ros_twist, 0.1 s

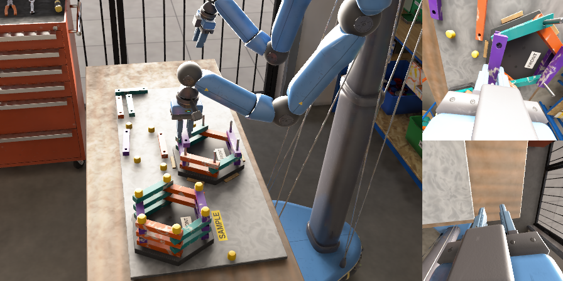R 397 -438 1065, 24 -16 -96, 15 -97 20, 32. L 538 107 1024, 6 -2 -100, -100 0 -6, 21. Base. Camera 743 1385 2020, -18 -76 -62, -98 19 4

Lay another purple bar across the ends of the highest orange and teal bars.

right_twist: {linear: {x: 0.000, y: 0.000, z: 0.000}, angular: {x: 0.00, y: 0.00, z: 0.00}}
right_gripper: {position: 0.032}
left_twist: {linear: {x: 0.001, y: -0.002, z: -0.022}, angular: {x: 0.09, y: 0.13, z: 0.00}}
left_gripper: {position: 0.000}
cmd_vel: {linear: {x: 0.000, y: 0.000}, angular: {z: 0.00}}
